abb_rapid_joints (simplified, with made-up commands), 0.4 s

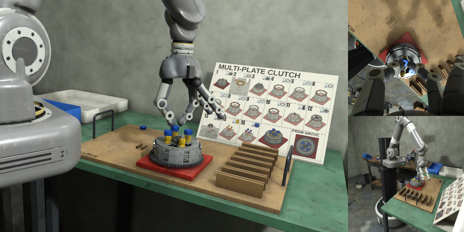R joints -19 18 -12 119 -8 50 8, 508 64 134, 0 0 -100, 96 -30 0, 6, tips 0 -16 176, 30 123 159, 0 13 178, -30 125 157. Torso joints 782. Camera -69 -545 360, 66 71 -25, 74 -66 7
MoveAbsJ [-19.1,18.4,-12.2,119.4,-7.6,49.7,7.6], v10, fine, tool0;
g_MoveTo 5.8;
Set_thumb [0.0,-15.8,175.7];
Set_index [30.3,122.8,158.7];
Set_middle [0.0,13.3,177.8];
Set_ring [-30.3,124.7,156.9];
Set_torso [782.2];

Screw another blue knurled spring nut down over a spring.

MoveAbsJ [-10.6,18.0,-2.1,119.4,-12.1,49.3,-37.5], v150, fine, tool0;
g_MoveTo 6.2;
Set_thumb [0.0,-15.4,175.6];
Set_index [30.3,125.4,156.3];
Set_middle [0.0,13.1,177.8];
Set_ring [-30.3,124.2,157.5];
